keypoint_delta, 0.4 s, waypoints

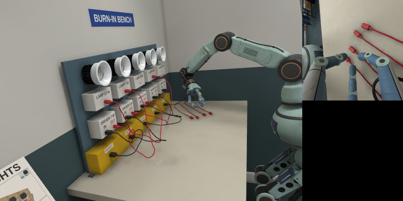R 254 435 1340, 16 70 -70, -17 71 68, 29, tips 0 -22 146, 20 11 146, -19 11 147. Base. Camera 1298, -3 27 96, 99 13 0

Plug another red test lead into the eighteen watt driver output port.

R510514453503503504504497498 B500500500
